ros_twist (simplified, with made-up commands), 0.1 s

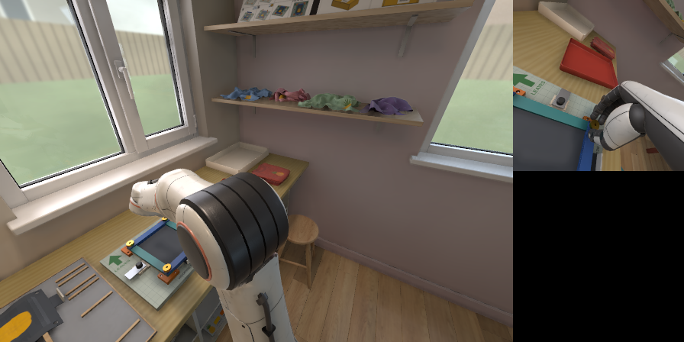R 559 -116 869, 0 0 -100, 11 -99 0, 20, tips 21 44 177, 34 85 179, 9 85 178, -14 57 94, -31 56 85. Base. Camera 8 95 1452, 64 -59 -49, -68 -73 0

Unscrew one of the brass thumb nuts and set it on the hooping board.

twist: {linear: {x: 0.000, y: 0.000, z: 0.000}, angular: {x: 0.00, y: 0.00, z: 0.00}}
gripper: {position: 0.003}
thumb: {thumb_x: 0.009, thumb_y: 0.073, thumb_z: -0.018}
index: {index_x: 0.001, index_y: -0.019, index_z: -0.009}
middle: {middle_x: 0.000, middle_y: -0.028, middle_z: -0.008}
ring: {ring_x: 0.000, ring_y: 0.011, ring_z: -0.020}
little: {little_x: 0.004, little_y: -0.005, little_z: -0.012}
cmd_vel: {linear: {x: 0.000, y: 0.000}, angular: {z: 0.00}}
